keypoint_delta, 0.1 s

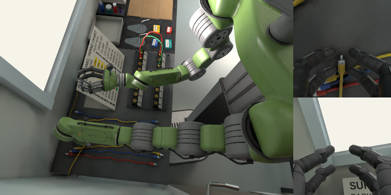R -254 664 356, -99 -9 -5, -7 21 98, 22, tips 19 -19 147, 18 19 147, -18 19 147, -18 -19 147. L -289 946 153, 1 100 0, 93 -1 -36, 18, tips 19 17 146, 18 -17 147, -18 -17 146, -18 17 146. Base. Camera 1776, 3 92 39, 100 -3 0

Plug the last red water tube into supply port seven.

R500500500500501504501499496t500500500i500500500m500500500r500499500 L501512500498500501498499501i500500500m500500500r500500500 B500500500
